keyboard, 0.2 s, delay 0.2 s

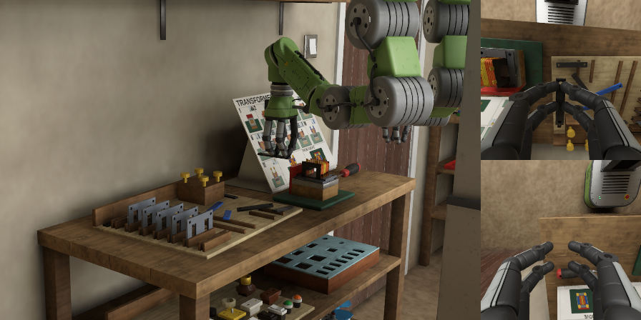R 501 401 2103, 0 100 0, -60 0 -80, 22, tips 18 -19 146, 18 19 147, -18 19 147, -18 -19 146. L 114 375 1744, 1 100 -2, -56 -1 -83, 1, tips 18 6 145, 18 -10 145, -18 -10 145, -18 9 145. Base. Camera 536, 0 22 97, 100 -2 0

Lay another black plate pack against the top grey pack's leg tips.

L> d41 f10 w9 x1
